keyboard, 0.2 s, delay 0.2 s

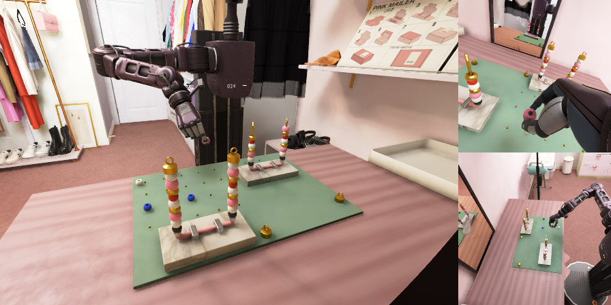R -67 225 596, 40 91 9, 22 0 -98, 10, tips 13 22 105, 13 53 105, 6 38 53, -8 35 48, -18 35 43. Base. Camera 370, 0 41 91, 100 -1 0

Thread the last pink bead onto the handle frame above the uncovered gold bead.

> d38 r23 w4 q3 x10
